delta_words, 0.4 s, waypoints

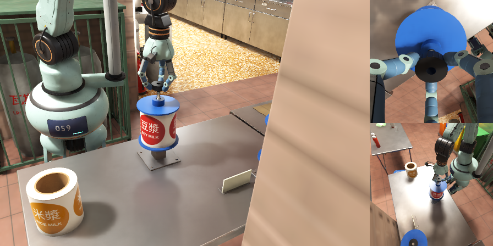R -67 374 867, -2 100 1, -78 -2 62, 37, tips 0 -26 146, 23 13 146, -23 13 146. Camera 659, 2 51 86, 100 -4 0

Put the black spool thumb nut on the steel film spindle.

R down 11 close 15t500517493i479488489m521488489
